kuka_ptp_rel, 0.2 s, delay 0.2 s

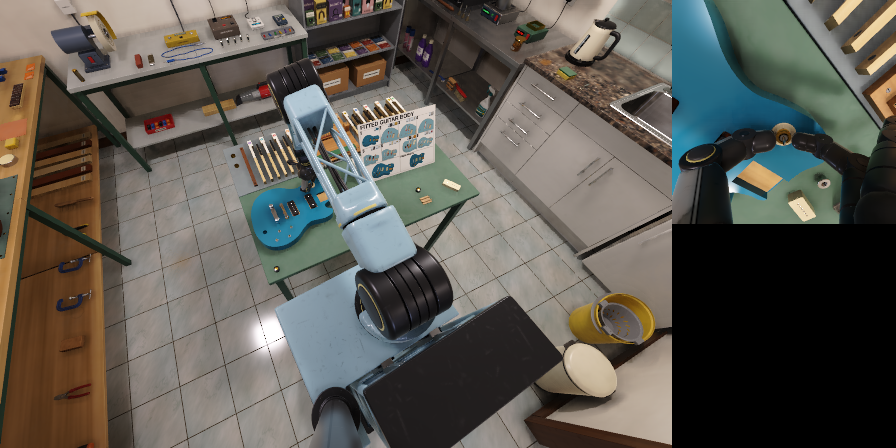R joints 2 74 -9 82 13 22 36, 790 -115 51, 5 -7 -100, 62 -78 8, 18, tips 0 -22 158, 30 125 157, 0 20 160, -30 123 159. Torso joints 824. Camera -2 172 1117, 43 -23 -87, -48 -88 0

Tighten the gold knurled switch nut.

PTP_REL {A1 4.82, A2 0.14, A3 5.90, A4 0.08, A5 -10.03, A6 -0.26, A7 -17.63}
